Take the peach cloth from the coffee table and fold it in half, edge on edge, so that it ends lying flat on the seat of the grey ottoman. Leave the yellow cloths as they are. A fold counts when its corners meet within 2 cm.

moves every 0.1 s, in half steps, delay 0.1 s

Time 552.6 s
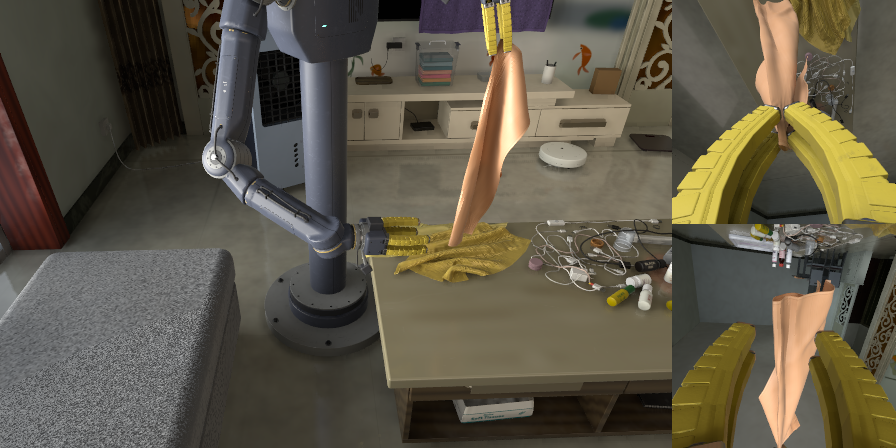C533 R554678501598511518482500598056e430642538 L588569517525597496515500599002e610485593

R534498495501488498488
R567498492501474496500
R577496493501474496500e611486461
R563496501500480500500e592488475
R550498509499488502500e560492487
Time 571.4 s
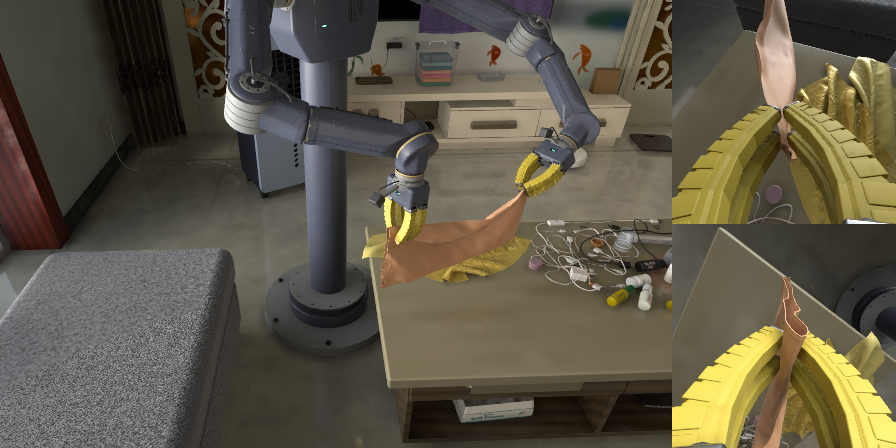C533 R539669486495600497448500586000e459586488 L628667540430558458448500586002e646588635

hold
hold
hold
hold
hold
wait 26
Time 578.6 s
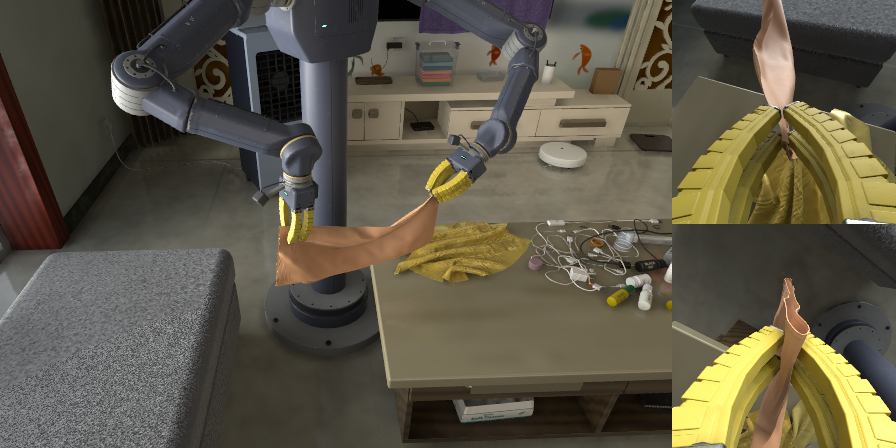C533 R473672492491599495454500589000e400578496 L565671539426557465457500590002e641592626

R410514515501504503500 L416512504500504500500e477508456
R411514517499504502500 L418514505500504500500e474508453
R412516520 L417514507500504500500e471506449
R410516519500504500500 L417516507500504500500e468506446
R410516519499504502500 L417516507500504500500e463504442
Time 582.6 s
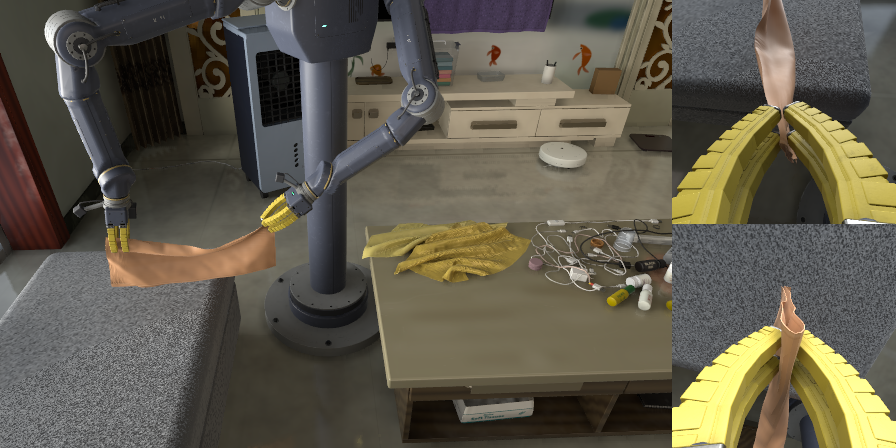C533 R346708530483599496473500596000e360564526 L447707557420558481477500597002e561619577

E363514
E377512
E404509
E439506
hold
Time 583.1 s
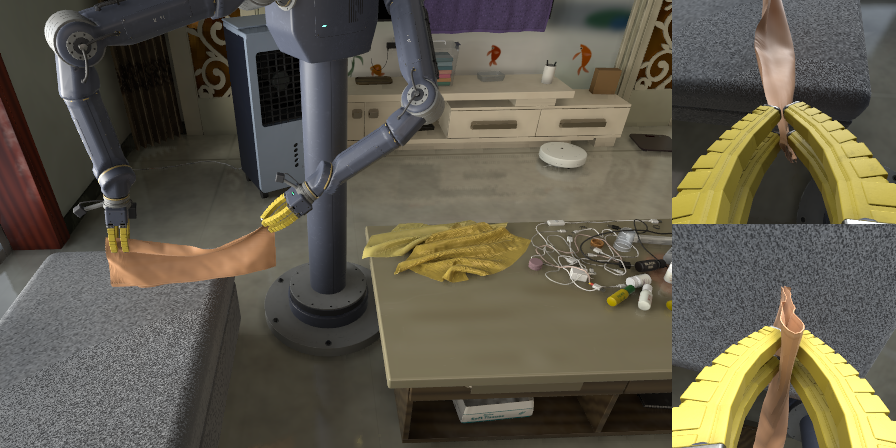C533 R346708530483599496473500596000e360564526 L447707557420558481477500597002e561619577

hold
hold
hold
hold
hold
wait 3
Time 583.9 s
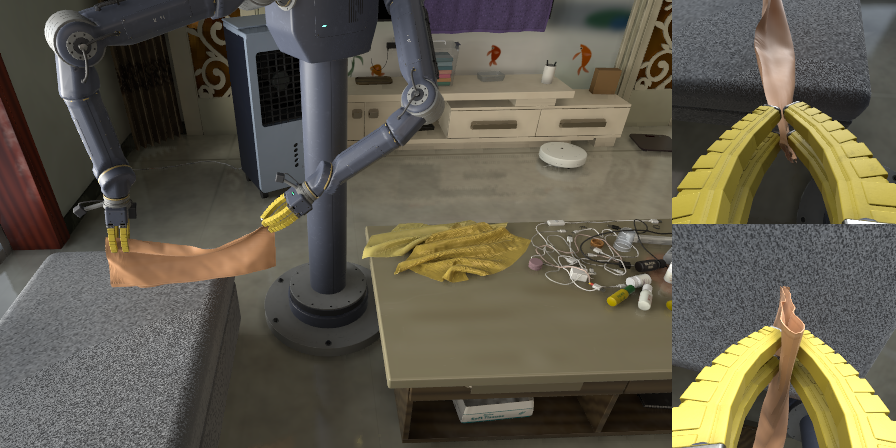C533 R346708530483599496473500596000e360564526 L447707557420558481477500597002e561619577

hold
hold
hold
hold
hold
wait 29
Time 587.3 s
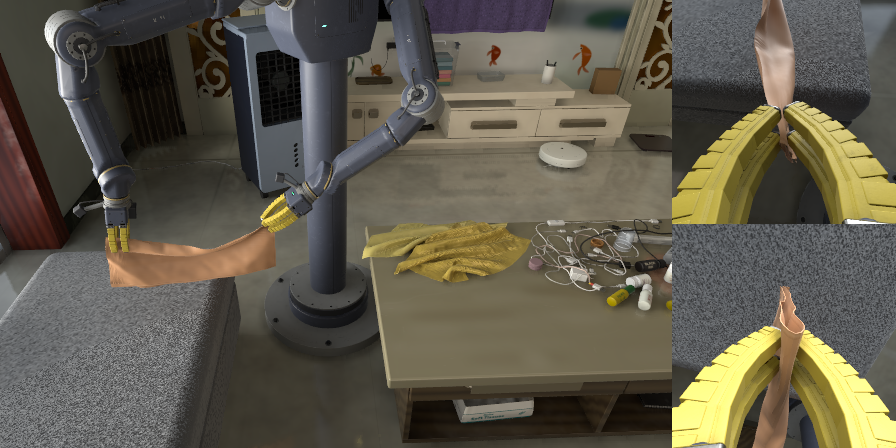C533 R346708530483599496473500596000e360564526 L447707557420558481477500597002e561619577

hold
hold
hold
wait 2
R505512488 L506512492498500501500
R512524477500498503500 L511524485500498503500
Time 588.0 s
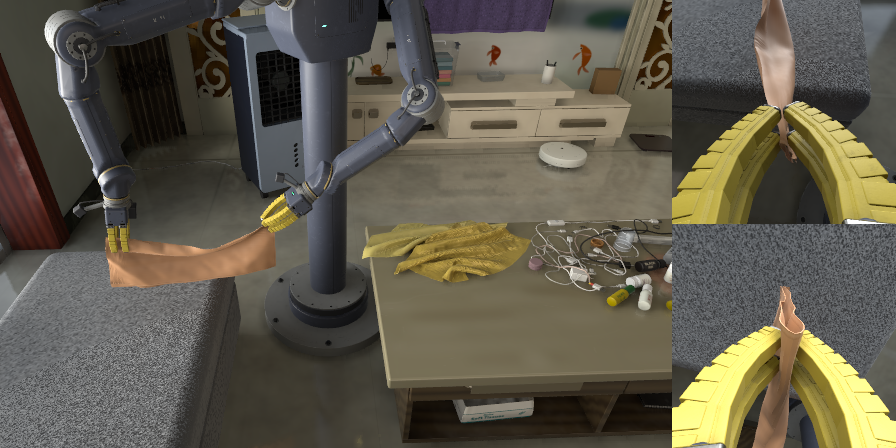C533 R346708530483599496473500596000e360564526 L447707557420557481477500597002e561619577

R515530474 L515528484500496503500
R512530480500498503500 L514528488498498501500
R508530491496500501500 L510528494494504500500
R503530503494502500500 L506528498490508501500
R499532517494504500500 L503528503486512499500
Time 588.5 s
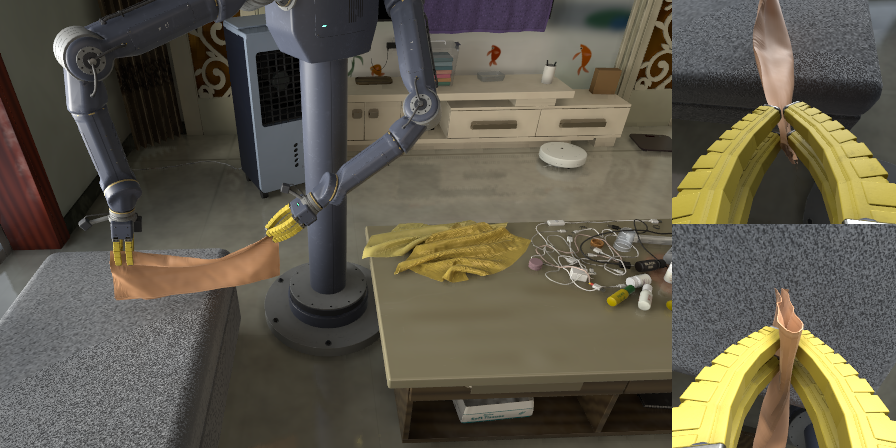C533 R349716525482598494472501596000e363571525 L450714554419556480478502597002e563628586

R497532524492506499500e502534514 L502530509483516496500
R493532532490506498500e498536520 L501528510483516496500
R493530535490506498500 L500528513483516496500
R493528538490506498500 L500526516483518496500
R493528535487506498500 L497524515482518497500
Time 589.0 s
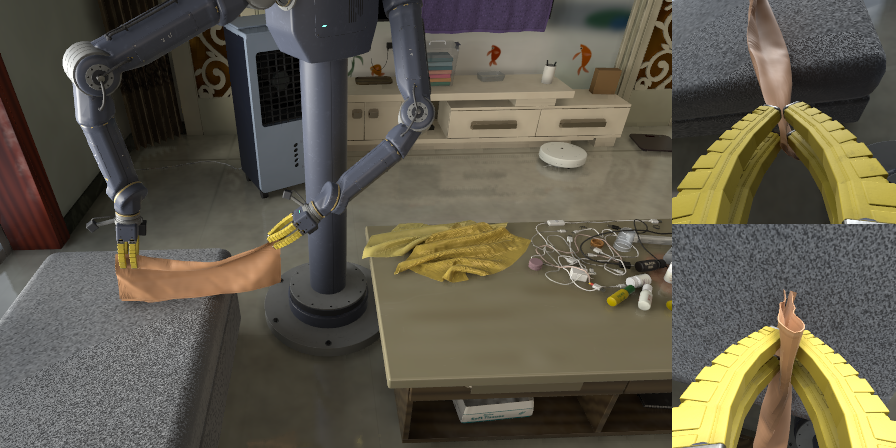C533 R348725533483598487478509597000e363581529 L451722557419556484493518598002e560637597

R493526538487506498500 L497522518480518498500
R494524539487506498500 L497520521479518497500
R495524541486506499500 L498520520480518496500
R495524541486506499500 L498520520482518497500
R495524538486504499500 L497518521480518498500
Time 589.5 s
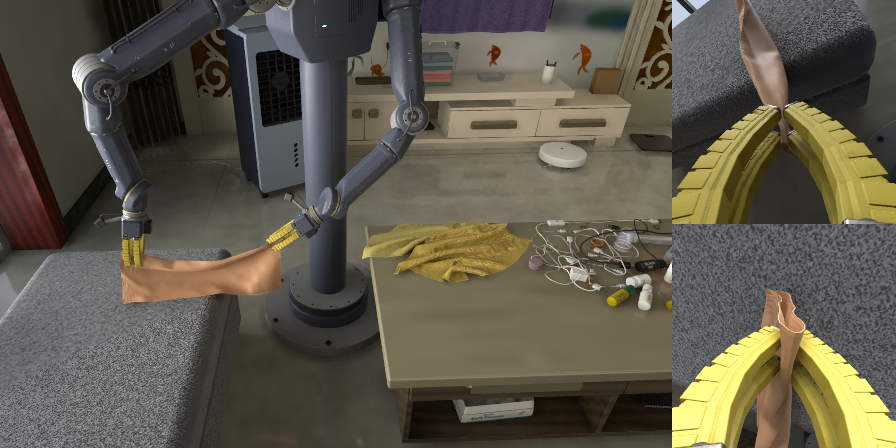C533 R346732543484596476484521596000e361590538 L450728562418556489511535593002e557642604

R496526535487504498500 L498518523480518498500
R496528535487504498500 L500518521482516497500
R497528531486502499500 L500518521482516497500
R499530530486502499500 L498516520480516498500
R499530527486502499500 L497514521480514498500
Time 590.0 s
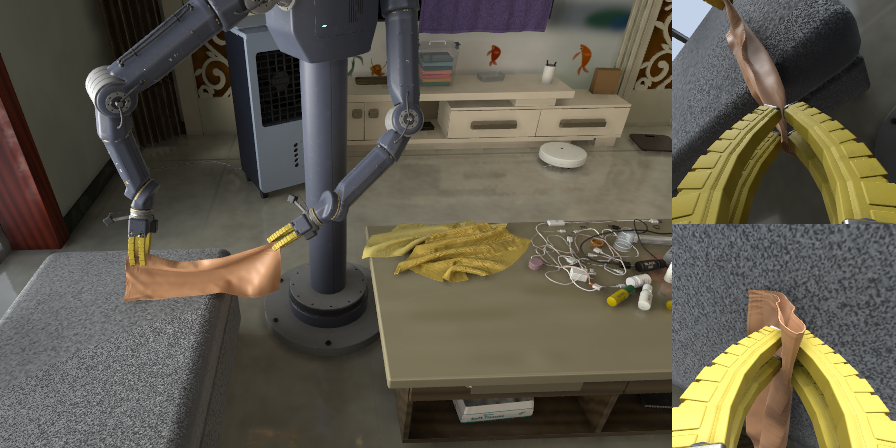C533 R345740553486593465487533593000e361601550 L449733568417556492526551582002e554645610

R499530527489502499500 L497514521483512499500e492512525
R499530524490502501500 L499512517485512497500e489512527
R500530521490500501500 L499512517486512499500
R500528521492500499500 L499512517486510499500
R500528518492500499500e520538533 L500510518486508499500
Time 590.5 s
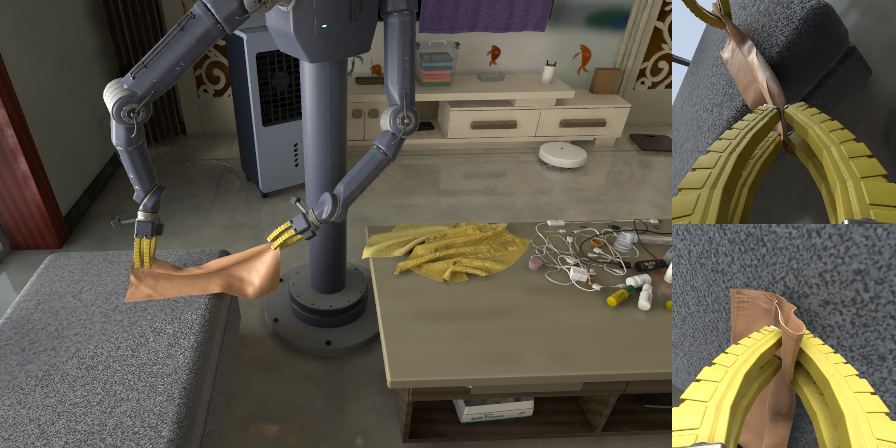C533 R345748559486589456489543590000e364612562 L449737573417556493536562569002e551648617

R503526516492502499500 L500510516487508498500
R503516510 L501506510492506499500
hold
hold
hold
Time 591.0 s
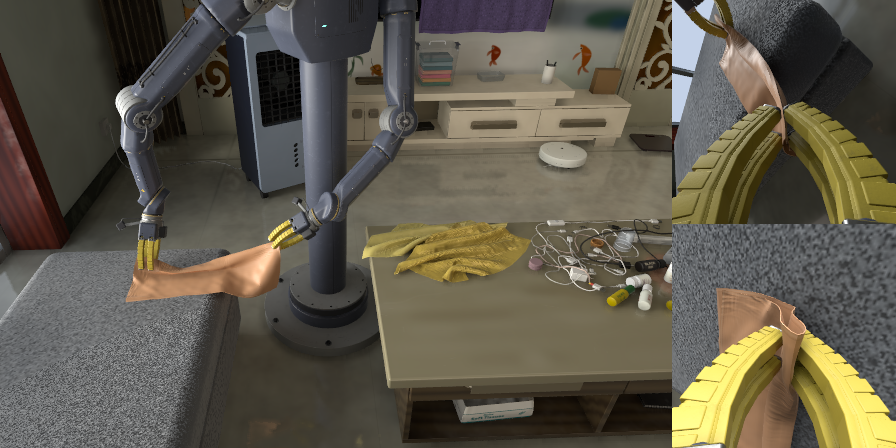C533 R345752562486587452490547588000e368619568 L449738576417556493540567562002e551650620

hold
hold
hold
hold
hold
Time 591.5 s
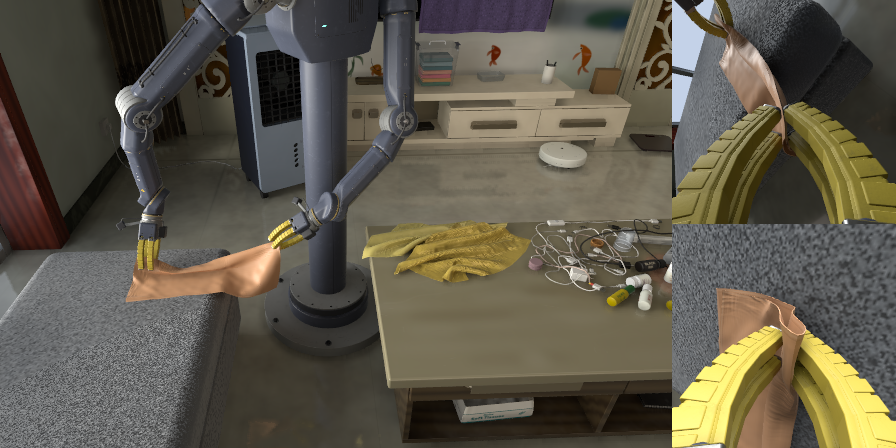C533 R345752562486587452490547588000e368619568 L449738576417556493540567562002e551650620

hold
hold
hold
hold
hold
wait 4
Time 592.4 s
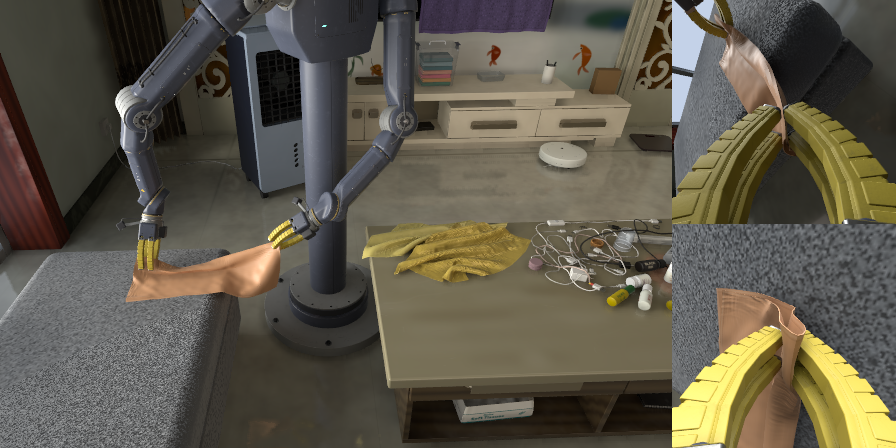C533 R345752562486587452490547588000e368619568 L449738576417556493540567562002e551650620

hold
hold
hold
hold
hold
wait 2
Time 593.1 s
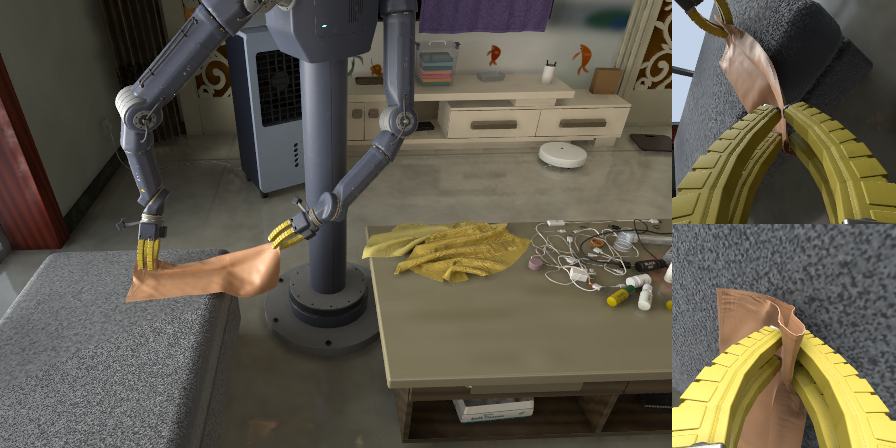C533 R345752562486587452490547588000e368619568 L449738576417556493540567562002e551650620

hold
hold
hold
hold
hold
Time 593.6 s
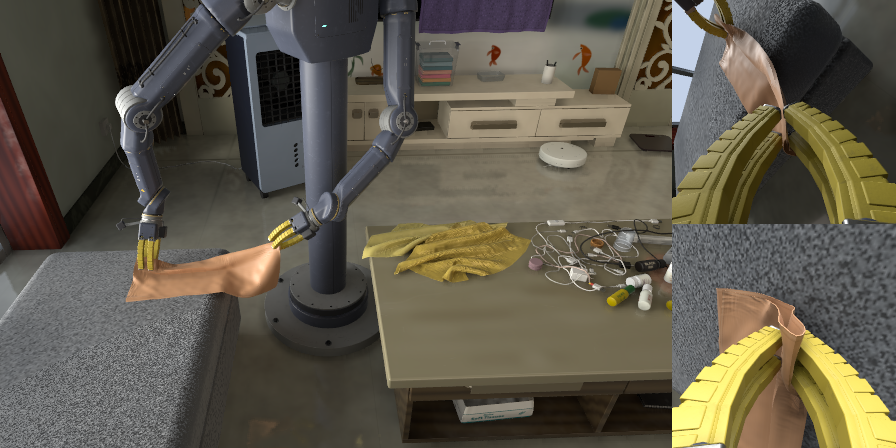C533 R345752562486587452490547588000e368619568 L449738576417556493540567562002e551650620

hold
hold
hold
hold
hold
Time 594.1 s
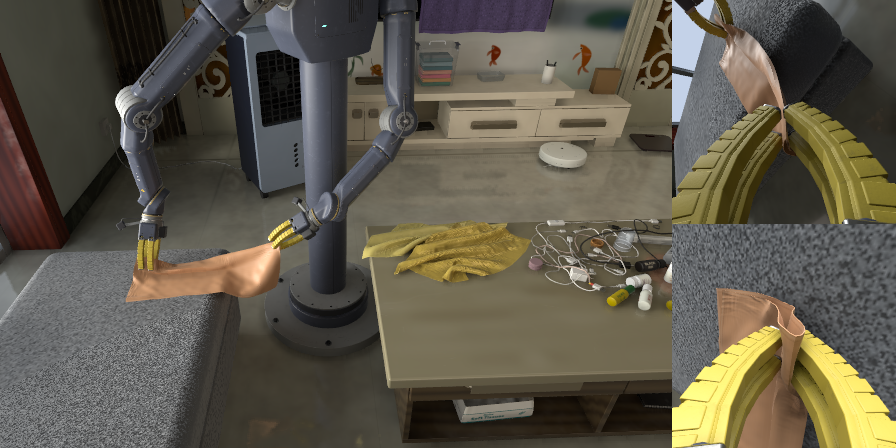C533 R345752562486587452490547588000e368619568 L449738576417556493540567562002e551650620

hold
hold
hold
hold
hold
hold
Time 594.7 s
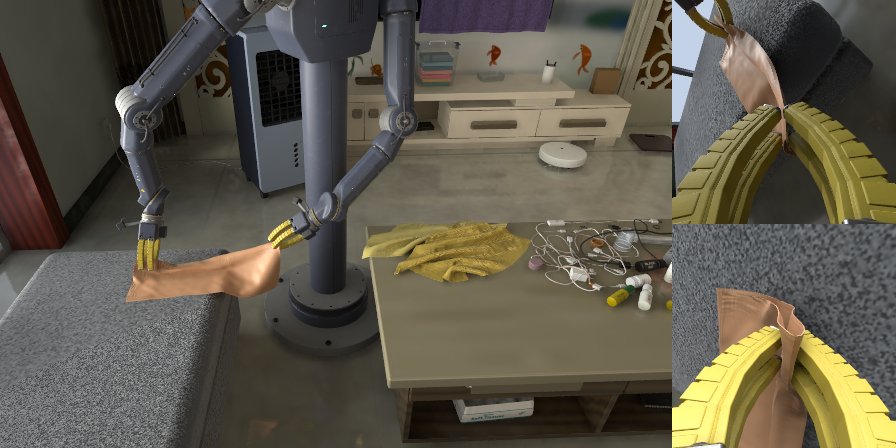C533 R345752562486587452490547588000e368619568 L449738576417556493540567562002e551650620

hold
hold
hold
hold
hold
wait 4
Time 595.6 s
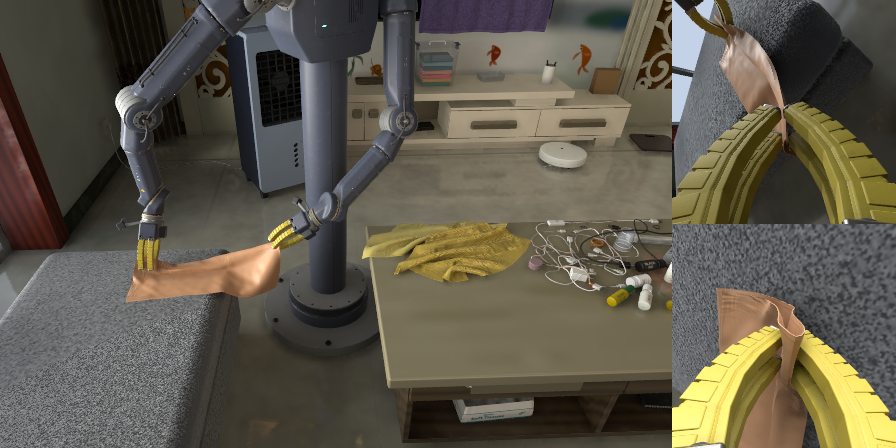C533 R345752562486587452490547588000e368619568 L449738576417556493540567562002e551650620

hold
hold
hold
hold
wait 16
Le495504510
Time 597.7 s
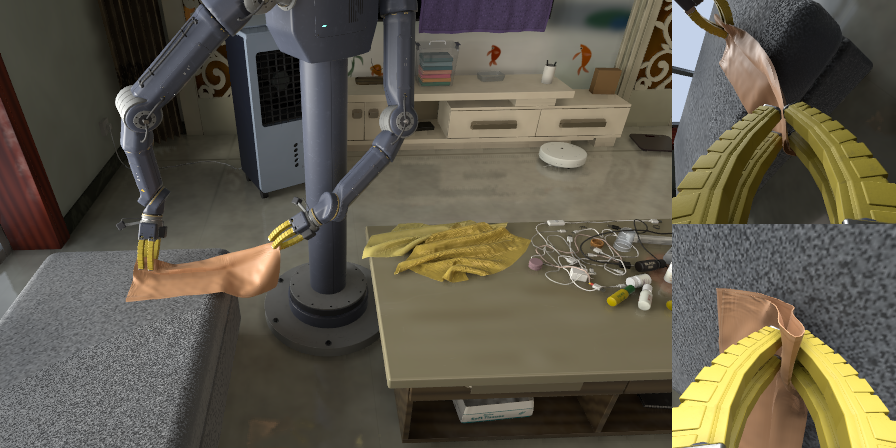C533 R345752562486587452490547588000e368619568 L449738576417556493540567562002e551650620

Le491508518
Le490508522
Le488508523
R500502500 L500502500e485508523
R500506503 L500506500e486506514
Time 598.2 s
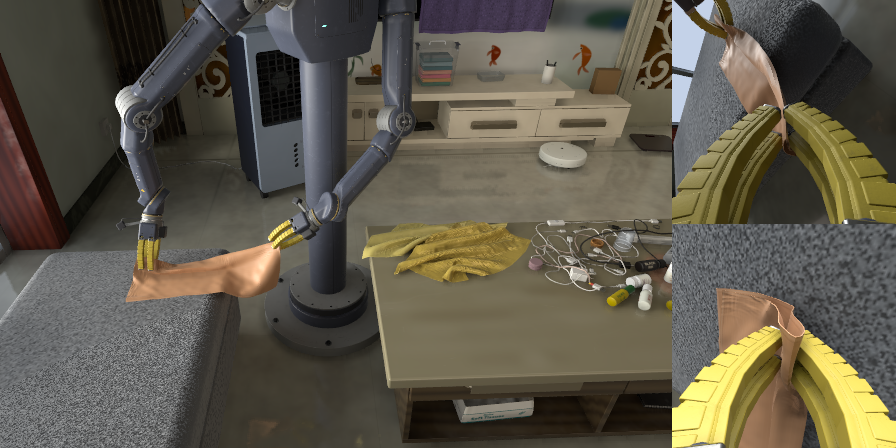C533 R345752562486587452490547588000e368619568 L449738576417556493540567562002e549651624

R498510504 L500512503
R500512506 L498514504
R501510504 L498512504500500500540
R500506503 L500506503500500500540
L501502502500500500540
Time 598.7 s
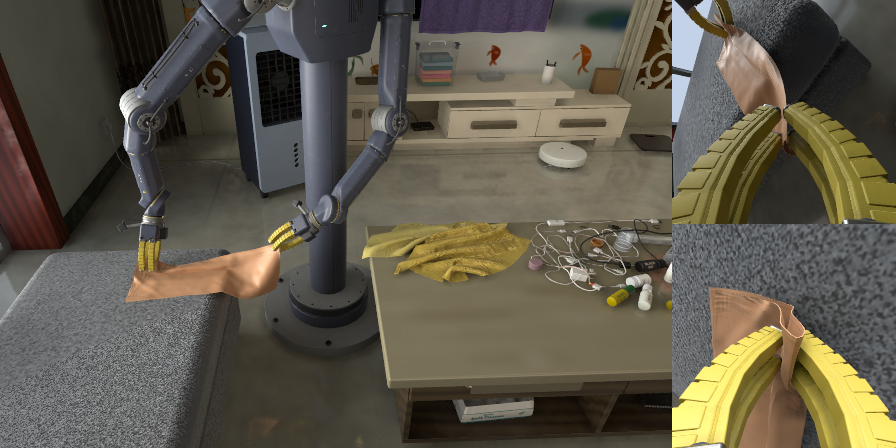C533 R345755563486587452490547588000e369621570 L449741576417555493540567562002e545652626

L502502499500500500537
hold
R500500500 L500500500
hold
hold
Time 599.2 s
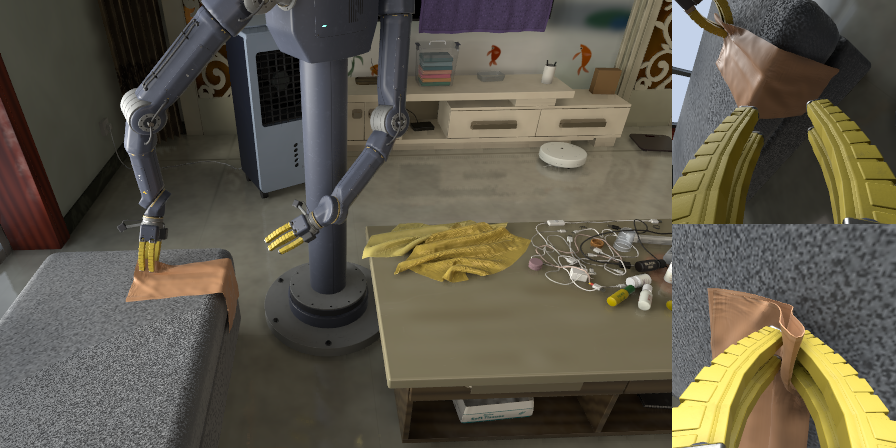C533 R345755563486587452490547588000e370622570 L449741576417555493540567562045e544652626

hold
hold
hold
hold
hold
